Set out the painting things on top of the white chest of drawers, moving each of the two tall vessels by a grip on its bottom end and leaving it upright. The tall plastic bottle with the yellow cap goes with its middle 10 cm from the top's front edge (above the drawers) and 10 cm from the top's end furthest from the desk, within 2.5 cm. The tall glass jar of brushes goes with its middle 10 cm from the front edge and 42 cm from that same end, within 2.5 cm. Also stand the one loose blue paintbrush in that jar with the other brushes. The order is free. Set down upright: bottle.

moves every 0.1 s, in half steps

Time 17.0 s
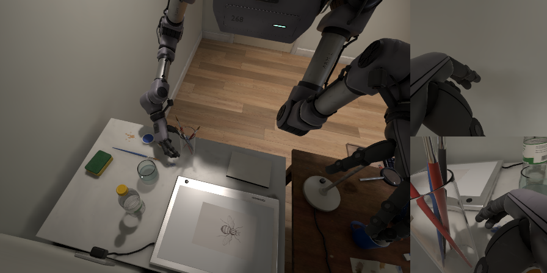C556 R483694364569571485479500402090t515494624i525599626m505599625r489540566l473538559e469624467 L567583273450581471493530595096t515512623i526395624m505394625r484394622l460398603e578622347

R452450517
R465466511500500500500
R482482503
hold
hold
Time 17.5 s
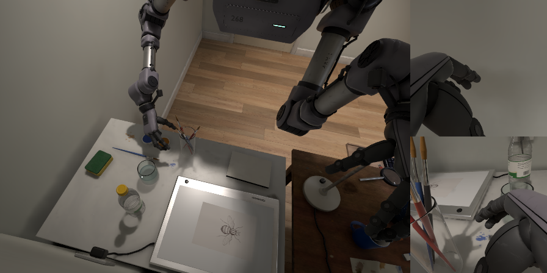C556 R475685367569571485479500402090t515494624i525599626m505599625r489540566l473538559e454615470 L567583273450581471493530595096t515512623i526395624m505394625r484394622l460398603e578622347

hold
hold
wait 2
Rt500499500i500501500m500488499
Rt500497500i500504500m500466489
Rt500495499i501505499m500451467
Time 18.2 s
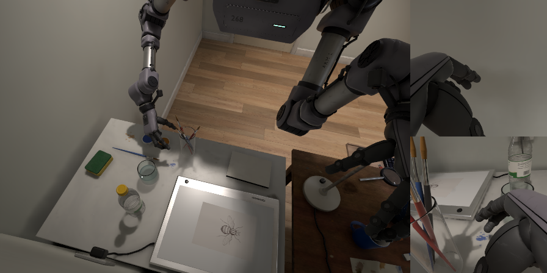C556 R475686367569571485479500402084t515493624i525601626m505583623r489540566l473538559e454615470 L567583273450581471493530595096t515512623i526395624m505394625r484394622l460398603e578622347

Rt500495499m500461455
Rm500481465
Ri500501500
Rm500499494
hold
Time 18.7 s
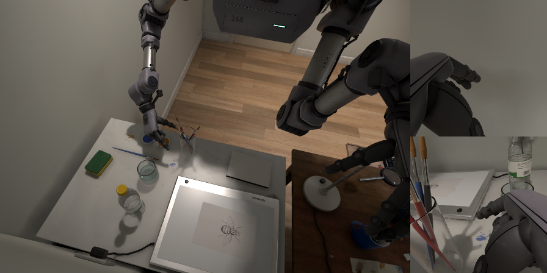C556 R475686367569571485479500402071t515488623i526605625m505543576r489540566l473538559e454615470 L567583273450581471493530595096t515512623i526395624m505394625r484394622l460398603e578622347

R498500498t500503501i499494501
R491502498501502504500t500506501i499491501
R480504494504504509500t500509501i499490500
R465508488507506515500t500510501i499491500
R452508483508508521500t500510499i499490495
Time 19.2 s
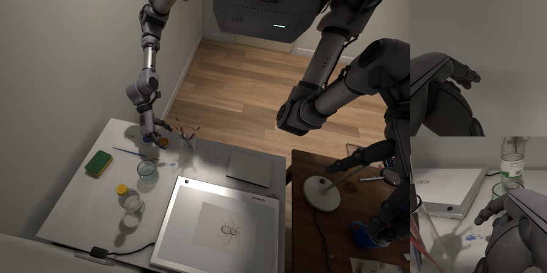C556 R470687365563576485476501403053t515499625i524591625m505543575r489540566l473538559e454615469 L567583273450581471493530595096t515512623i526395624m505394625r484394622l460398603e578622347

R449508479509510525500t500510494i499490490
R457506480509510525500t500510490i499490487
R466506480509510525500t500510486i499491489
R472502481509510525500t500510489i499491494
R479500484511510524500t500510494i499491498
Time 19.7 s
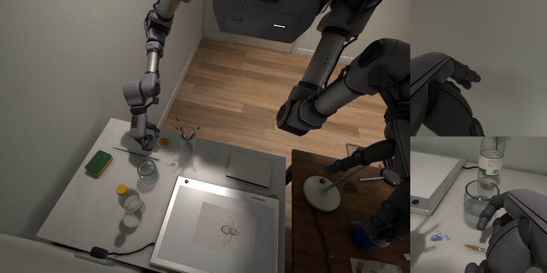C556 R460689361546588487468503405029t515515610i523575610m505543575r489540566l473538559e459620467 L567583273450581471493530595096t515512623i526395624m505394625r484394622l460398603e578622347

R483498483511510524500t500510498i499495500
R485498485509512525500t500506500i499495500
R488498488509512525500t500503500
R490498490511512524500i500497500
R490498492511510524500t500501500
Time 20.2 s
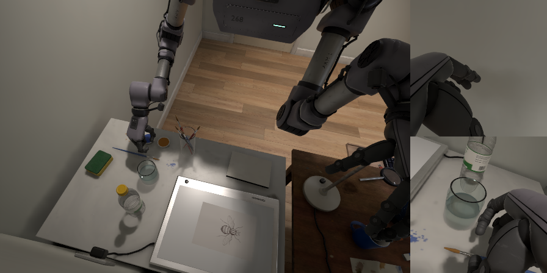C556 R455688357523597493457503410015t515525609i523566610m505543575r489540566l473538559e472629462 L567583273450581471493530595096t515512623i526395624m505394625r484394622l460398603e578622347

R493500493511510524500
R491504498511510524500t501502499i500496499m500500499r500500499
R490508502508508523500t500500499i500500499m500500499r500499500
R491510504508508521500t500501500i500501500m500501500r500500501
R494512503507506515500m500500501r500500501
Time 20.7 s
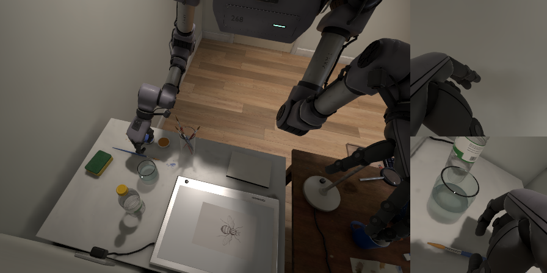C556 R451690357504600499450501414014t516526608i523565609m505544574r489540566l473538559e486634456 L567583273450581471493530595096t515512623i526395624m505394625r484394622l460398603e578622347

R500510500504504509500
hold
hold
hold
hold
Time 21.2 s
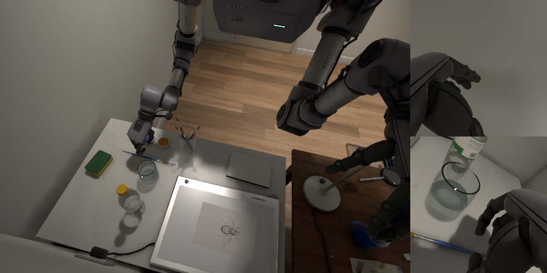C556 R451691357501600500449501414013t516527608i523566610m505544575r489540567l473538559e489635455 L567583273450581471493530595096t515512623i526395624m505394625r484394622l460398603e578622347

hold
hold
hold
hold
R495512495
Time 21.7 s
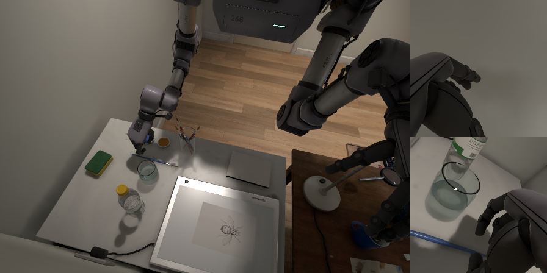C556 R451691357501600500449501414013t516527608i523566610m505544575r489540567l473538559e489635455 L567583273450581471493530595096t515512623i526395624m505394625r484394622l460398603e578622347

R492524489
R488544480500502500500
R485558476
R488560478500502500500
R491548487
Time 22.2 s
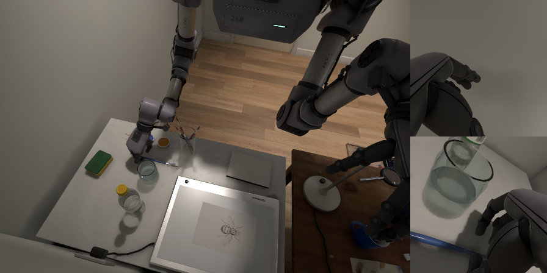C556 R448703352501600501448501415013t516527608i523566610m505544575r489540567l473538559e488638448 L567583273450581471493530595096t515512623i526395624m505394625r484394622l460398603e578622347

R497532494500502500500
R500518498
R500508500
hold
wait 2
R500502500
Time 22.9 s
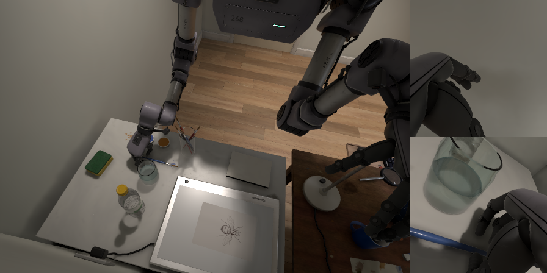C556 R448707352501600501447501415013t516527608i523566610m505544575r489540567l473538559e488638446 L567583273450581471493530595096t515512623i526395624m505394625r484394622l460398603e578622347

R500506500
R500508500
R502510500
R500510500
R500510500
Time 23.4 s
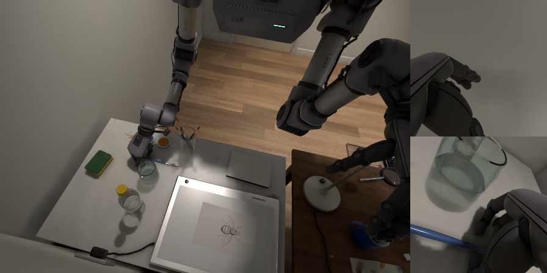C556 R448709352501600500447501415013t516527608i523565609m505544575r489540567l473538559e489638446 L567583273450581471493530595096t515512623i526395624m505394625r484394622l460398603e578622347

R500500500
hold
Ri500501501
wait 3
Rt500503500i500498500
Rt500505500i500495500
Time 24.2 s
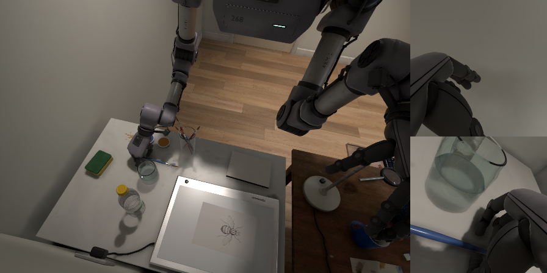C556 R448709352501600501447501415011t516528608i522564609m505544575r489540567l473538559e489639446 L567583273450581471493530595096t515512623i526395624m505394625r484394622l460398603e578622347

hold
Rt500503500i500495500
R500502500i500495500
Rt500502500i500495500
Rt500503500i500495500
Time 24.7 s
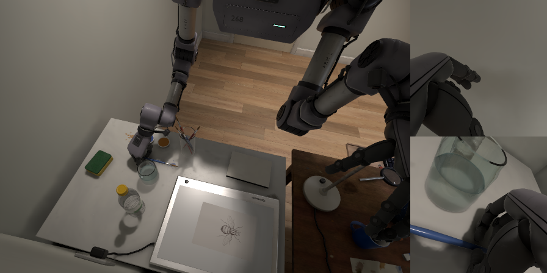C556 R448709352501600501447501415002t516533608i522556609m505544575r489540567l473538559e489639445 L567583273450581471493530595096t515512623i526395624m505394625r484394622l460398603e578622347

Rt500503500i500496500
Rt500504500i500496500
Rt500504500i500496500
R500504502t500501500i500499500
R500504502t500501499i500499499m500500499r500500499
R500502502t500503499i500497498m500500497r500500497l500500498
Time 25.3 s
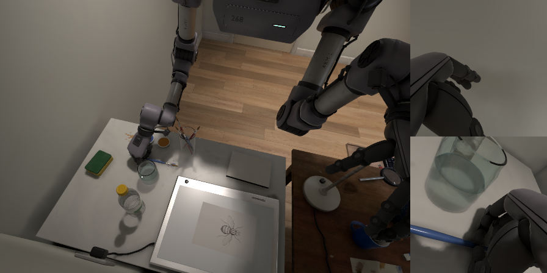C556 R448709352501600500447501415000t516536608i521552609m505544574r489540566l473538559e489639446 L567583273450581471493530595096t515512623i526395624m505394625r484394622l460398603e578622347

Rt500503499
Ri500496498m500500497r500500497l500500497
Rt501504499i500495498m500500497r500500497
Rt501505498i500495497m500500497r500500497l500500498
Rt501506498i500494497m500500497r500500497l500500498
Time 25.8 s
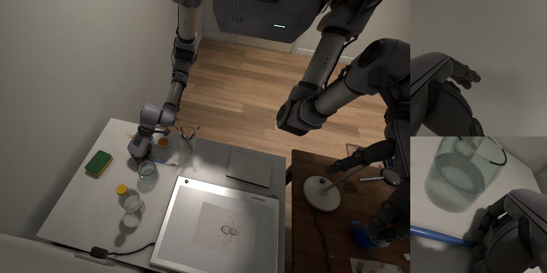C556 R448709352501600501447501415000t516537608i521552609m505544569r489540561l473538555e489639446 L567583273450581471493530595096t515512623i526395624m505394625r484394622l460398603e578622347

hold
R500498500m500500497r500501497l500501498
R500496500
R494490501500502502500i500493496m500500497r500501498l500501498
R479482506498504502500
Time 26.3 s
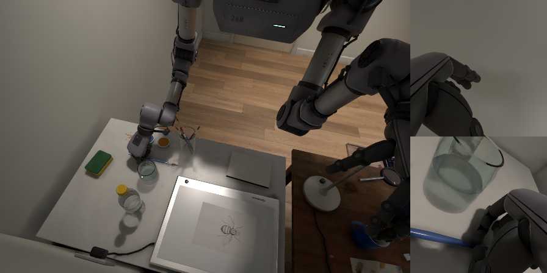C556 R447707352500600501446501416000t515537608i521552610m505544565r488541557l473539552e488638446 L567583273450581471493530595096t515512623i526395624m505394625r484394622l460398603e578622347

R459478510498506500500m500501498r500501499l500501499
R442484515
R434492517500504500500
R432500519500504502500
R438506516500504502500
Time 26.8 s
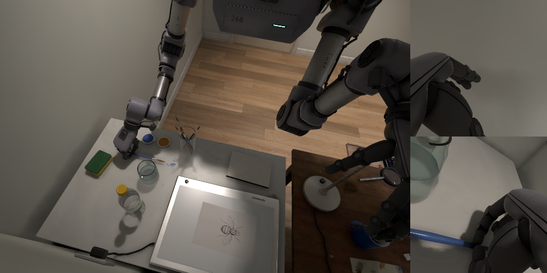C556 R432705356500600500443500418000t515537608i521551610m505545563r488542556l472539552e475635450 L567583273450581471493530595096t515512623i526395624m505394625r484394622l460398603e578622347

R452514513500504500500
R469518508500504500500
R487516505
R496510501500502502500
R500504500
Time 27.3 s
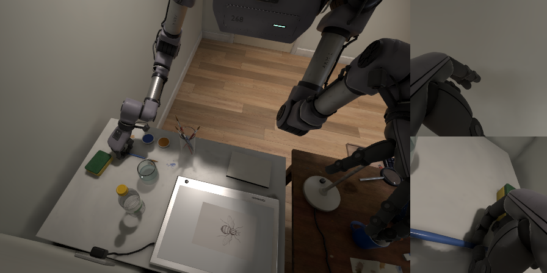C556 R426708358499600500441500419000t515537608i521551610m505545563r488542556l472539552e469634449 L567583273450581471493530595096t515512623i526395624m505394625r484394622l460398603e578622347

hold
hold
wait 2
R500502500
hold
hold
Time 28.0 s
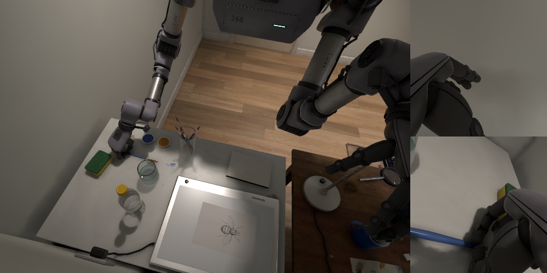C556 R426708358499600500441500419000t515537608i521551610m505545563r488542556l472540552e470634449 L567583273450581471493530595096t515512623i526395624m505394625r484394622l460398603e578622347

Rm500500499r500501499l500501499
Rt501502499i500497498
Rt500499500i500501500m500500501r500499500l500499500
Rm500500501r500499501l500499501
Rt500499500i500501500
Rt500499500i500501500
